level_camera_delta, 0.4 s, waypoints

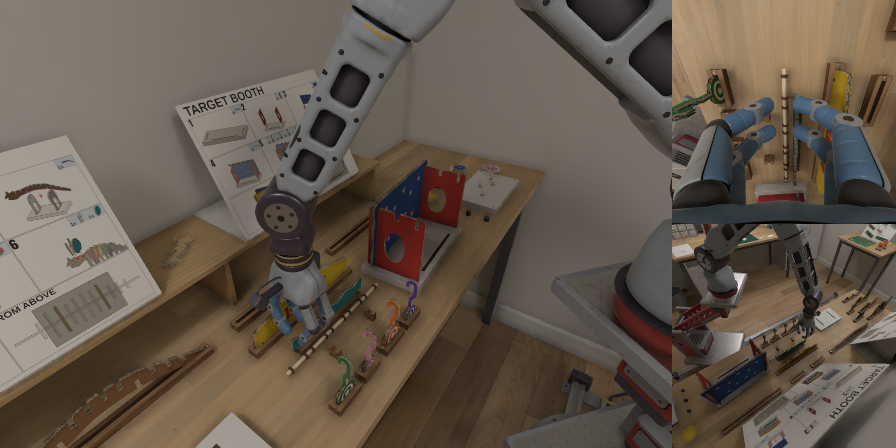R -72 513 460, 0 100 1, -79 0 61, 20, tips 18 -18 147, 18 18 146, -18 18 146, -18 -18 146. Base. Camera 1387, -1 55 84, 100 2 0

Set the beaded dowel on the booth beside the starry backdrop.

R476516472500500501500t500501500i500499500m500499500r500500500 B500500501
